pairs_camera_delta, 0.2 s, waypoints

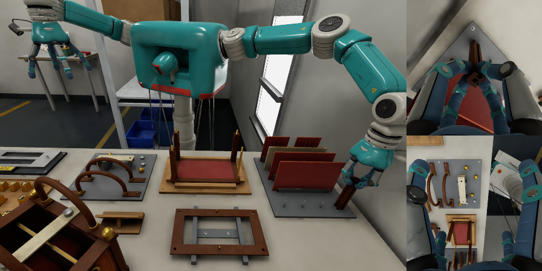R -424 -196 568, -2 85 52, 71 -36 61, 126, tips 0 -73 123, 72 0 123, 0 72 123, -72 0 123. L 414 124 515, -3 85 53, 0 53 -85, 14, tips 0 14 124, 13 0 124, 0 -13 124, -14 0 123. Base. Camera 1306, 3 -85 -53

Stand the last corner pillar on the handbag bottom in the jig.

R: position x=+0 y=+0 z=+0 thumb thumb_x=+0 thumb_y=+0 thumb_z=+0 index index_x=+0 index_y=+0 index_z=+0 middle middle_x=+0 middle_y=+0 middle_z=+0 ring ring_x=+0 ring_y=+0 ring_z=+0 | L: position x=+0 y=+0 z=+0 grip=-13 thumb thumb_x=+0 thumb_y=-16 thumb_z=-11 index index_x=-25 index_y=+0 index_z=-17 middle middle_x=+0 middle_y=+25 middle_z=-17 ring ring_x=+23 ring_y=+0 ring_z=-16 | base forward=+0 left=+0 turn_left=+0.0
